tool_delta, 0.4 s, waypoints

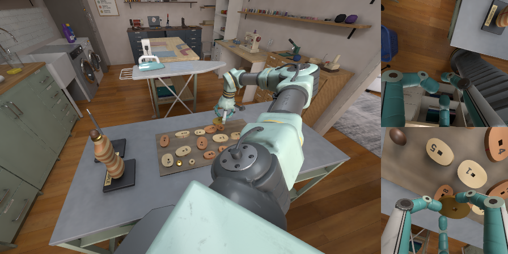R 190 509 630, -1 100 0, -96 -1 -27, 37, tips 0 -15 129, 30 14 138, -29 13 135. L -490 274 44, 0 100 0, 52 0 86, 9, tips 0 0 146, 17 -9 108, -16 -9 108. Base. Head -59 42. Camera 598, 0 67 74, 100 0 0

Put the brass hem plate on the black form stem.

R507647429496501491486t500500500i489498496m511498496 L500500500500500500499i500500500m500500500 B500500500
